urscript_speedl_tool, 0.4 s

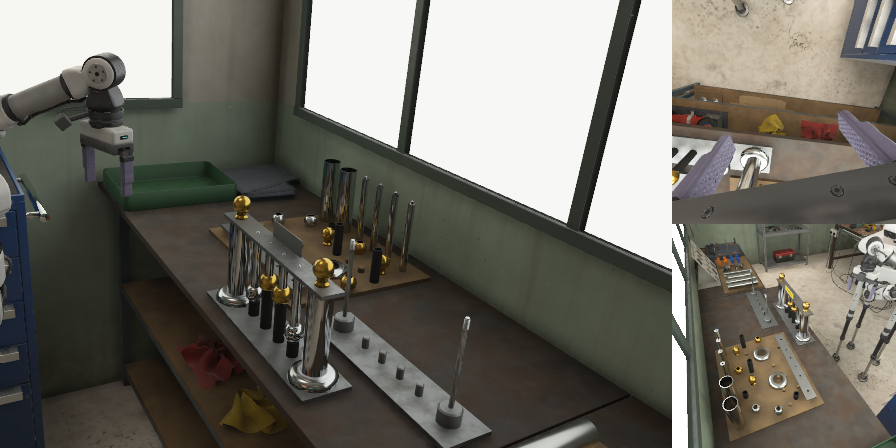R -423 447 1280, 0 100 0, -80 0 60, 110. Base. Camera 1563, 3 36 93, 100 -9 0

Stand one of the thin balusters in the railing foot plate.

speedl(in_tool([0.000, 0.000, -0.088, 0.00, 0.00, 0.00]), a=5)
rq_move(0)
set_base([0.000, 0.000, 0.000])
